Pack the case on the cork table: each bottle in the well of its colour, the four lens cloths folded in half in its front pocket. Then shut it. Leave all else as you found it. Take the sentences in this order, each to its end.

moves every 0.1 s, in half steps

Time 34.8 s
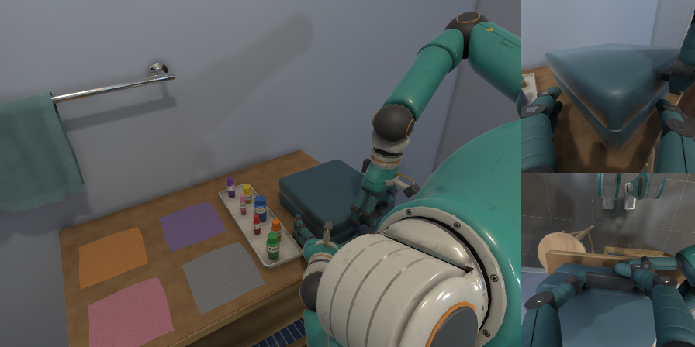C533 R561627397497600503421499439050t500463646i512517643m488543647e614541443 L537639401524522594596510473126t500577644i512426647m488426647e525642273

Lt500495502
hold
hold
Lt500496502
L498500502
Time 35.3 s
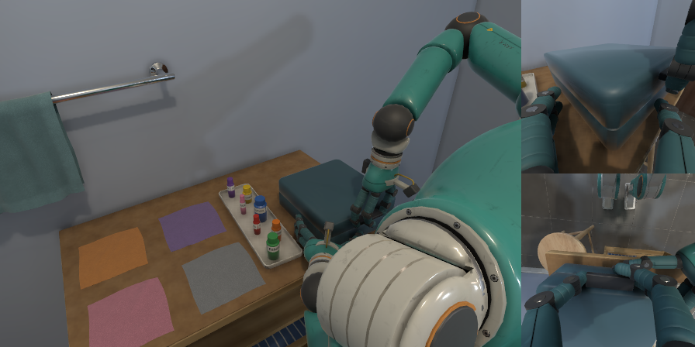C533 R561627397497600503421499439050t500463646i512517643m488543647e614541443 L537639401524522594596510473126t500576645i512426647m488426647e526642272

L499500504
L497500506
hold
L497500506
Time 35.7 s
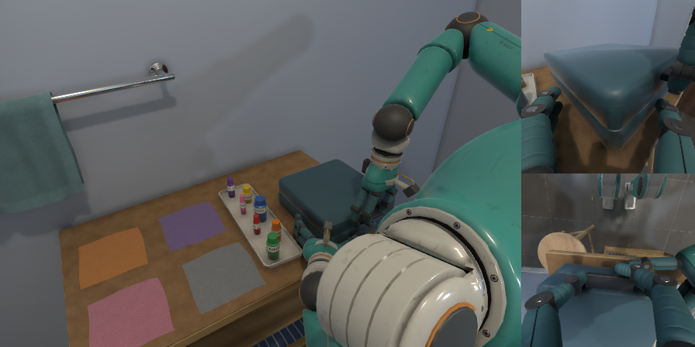C533 R561627398497600503421499439050t500463646i512517643m488543647e614541443 L537639401524522594596510473126t500577645i512426647m488426647e525642273

Lt500494502
L497500506
L497500506t500493502
L497500506t500492503
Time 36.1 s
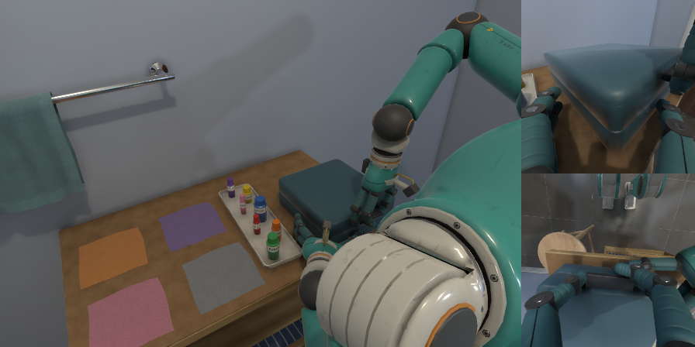C533 R561627398497600503421499439050t500463646i512517643m488543647e614541443 L537639402525522594596510473126t500578644i512426647m488426647e524642274

L497500506
L497500506t500491504
L497500506
L497500506t500490504
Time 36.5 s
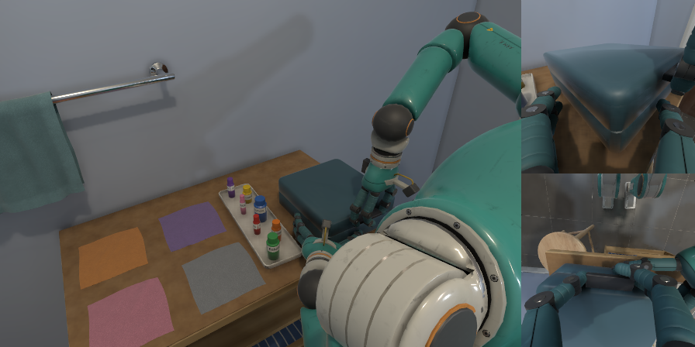C533 R561627398497600503421499439050t500463646i512517643m488543647e614541443 L537639402525523594596509472126t500578644i512426647m488426647e524642274

L497500506t500489504
L495500507
Lt500488504
hold
Lt500487505
Lt500487505
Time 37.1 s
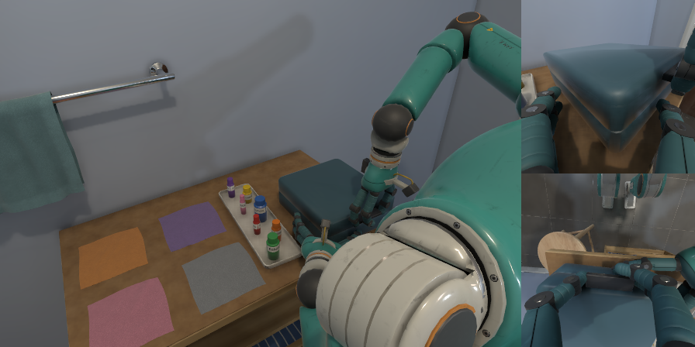C533 R561627398497600503421499439050t500463646i512517643m488543647e614541443 L536639403526523594596509472126t500577644i512426647m488426647e523642275

Lt500486505
R503498494 L497500506
R503496494 L495500509t500486505
R503494494 Lt500485505
R503494494t500521496m500471494 Lt500485506
R503492494 Lt500484506
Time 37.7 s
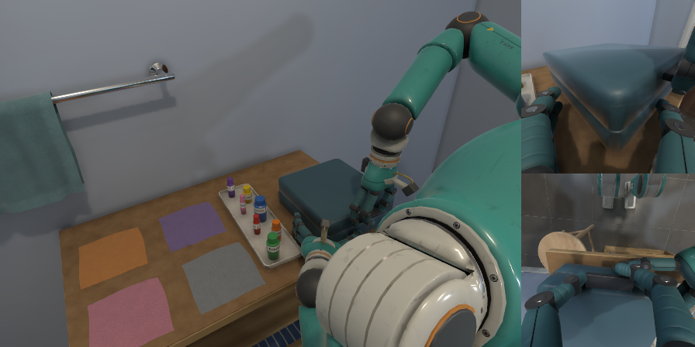C533 R561626398497600503420499439050t500462646i512517643m488543647e615540443 L536639403526523594595509471126t500577644i512426647m488426647e523642275

R503490494
R503490494 Lt500483506
R503490494 L493502509
R503490494
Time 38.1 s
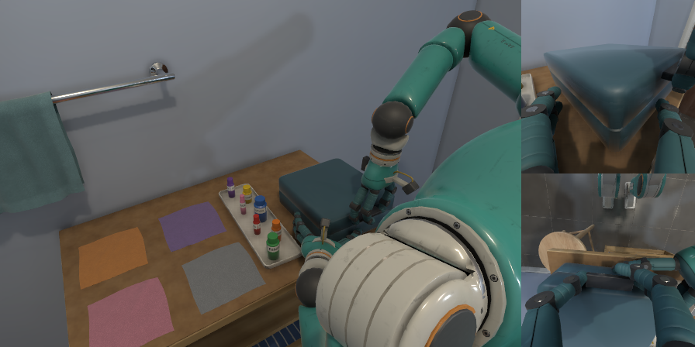C533 R561625398497600503420499439050t500462646i512517643m488543647e615540442 L536639403526522594595508471126t500577645i512426647m488426647e522642275

R501490494 L495502507t500483506
R501490494
R501490494 L495504507t500483505
R503490494t500520496i500501500
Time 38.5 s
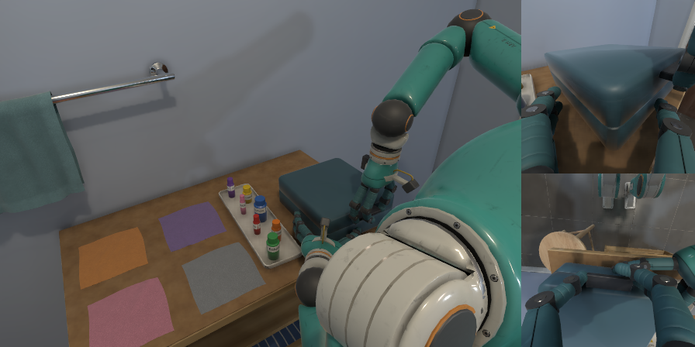C533 R561624398497600503421500439050t500462646i512517643m488543647e615539442 L537639403526522594595508471126t500575646i512426647m488426647e523642275

R503488495
L493506507
Rt500514496i500497500m500486498 Lt500489503
Rt500487503i500514503m500514504 L495500507t500492502
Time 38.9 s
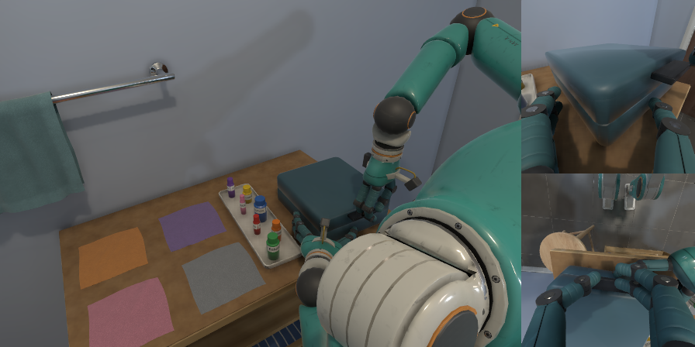C533 R561623398497600503421499439017t500482642i512518643m488516642e616538442 L536639404525522594596509472125t500568648i512426647m488426647e523642276

L495500507t500495502
Rt500486503 L495502507t500497501
L495502507t500498501
L497500506t500499500
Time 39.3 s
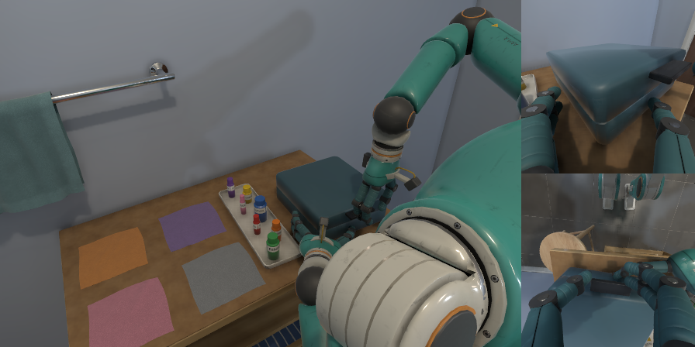C533 R561623398497600503421499439046t500468646i512531646m488531646e616538442 L535639405524522594596510473125t500567648i512426647m488426647e523643276

L497500506t500501499
L497502506t500503499
L497502506t500503499
L499500506t500503499
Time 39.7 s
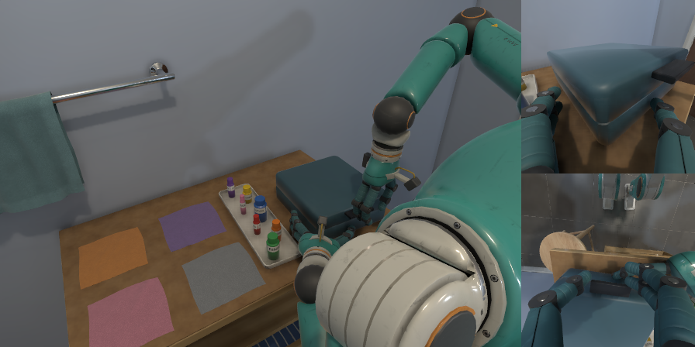C533 R561623398497600503421499439047t500467646i512532646m488532646e616538442 L535640406524522594596510473126t500571647i512426647m488426647e523643278

L499498506t500503499
L497500505
L498500502t500502499
hold
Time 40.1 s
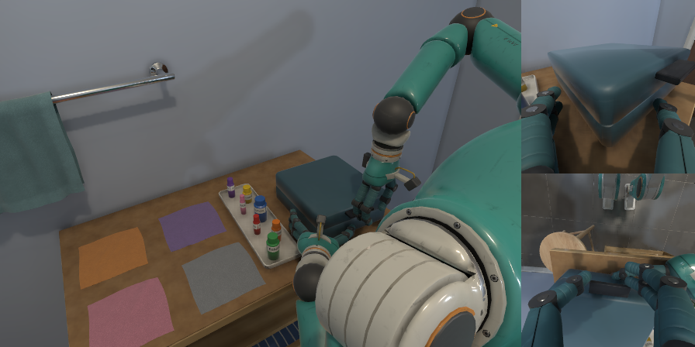C533 R561623398497600503421499439047t500467646i512532646m488532646e616538442 L534639407524522595596510474126t500575646i512426647m488426647e523643278

Rt500497500i500503500m500502500
R504500501t500489500i500511500m500511500
R509502505498496502500t500481500i500519500m500519500 L502500498
R515502508497494505500t500476500i500524500m500525500 L501500496
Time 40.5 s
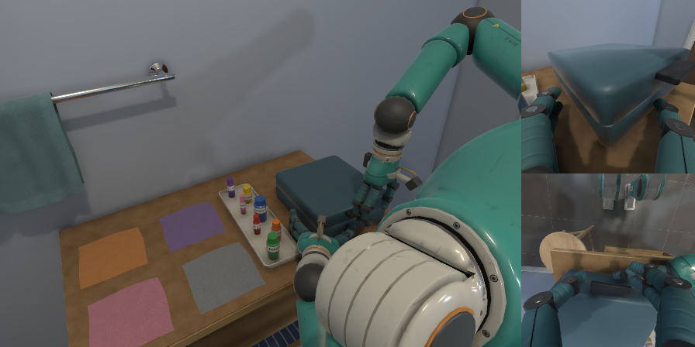C533 R562623398496600502422499438067t500457646i512541647m488541647e617539442 L534639407524522595596510474126t500575645i512426647m488426647e523643278

R521502509495494505500t500472500i500527500m500527500 L503500495
R524504511495492505500t500478500i500521500m500521500 L503500495
R524504511495490505500t500487500i500514500m500514500 L501500496
R524504511495492505500t500493499i500508499m500508499 L501500496
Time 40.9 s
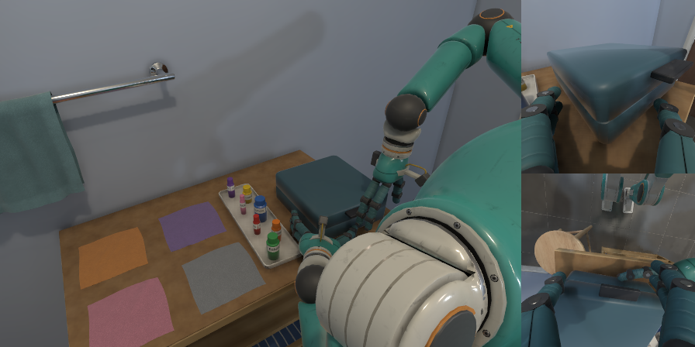C533 R567624400493600498426493433124t500428646i512570647m488570647e628540443 L535639406524522595596510474126t500575645i512426647m488426647e524643277

R526504511495492505500 L501500496t500499500i500501500m500501500
R523506509495490505500e537466487 Le499500496
R524504511495492505500m500501500e515422474 L502498498500498498500t500499500
R522502513495492505500i500501500e508410469 Lt500497501i500502501m500502501
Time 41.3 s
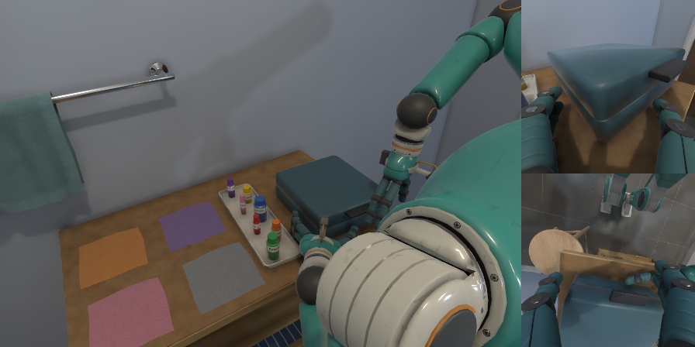C533 R572625402489599493431488429126t500425645i512573646m488574646e636532440 L535639405523522595596509474126t500574645i512427647m488427647e525643276

R524502513495492505500e504422467 L502498498499498496500t500499500i500501500m500501500
R522502513495492507500e510444472 L502500498499498494500t500497501i500502501m500502501
R520502511495492507500e518470481 L502498498499496494500t500492503i500506502m500506502
R516504510497492506500e523490491 L501498496499496494500t500497501i500502501m500502501
